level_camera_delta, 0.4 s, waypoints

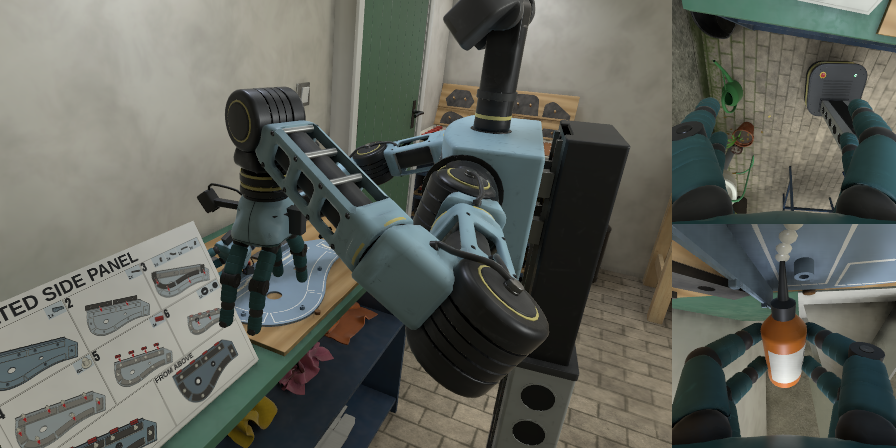R -268 546 937, -53 44 -73, 81 0 -59, 29, tips 19 -23 130, 19 23 131, -19 23 131, -19 -23 131. L -73 321 533, 0 100 0, 35 0 94, 112, tips 19 66 131, 19 -66 131, -19 -66 131, -19 66 131. Base. Camera 1444, 2 38 92, 100 -5 0

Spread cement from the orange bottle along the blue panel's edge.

R490499467500500500485t500521492i500463481m500464481r500536481 L500500500 B500500500
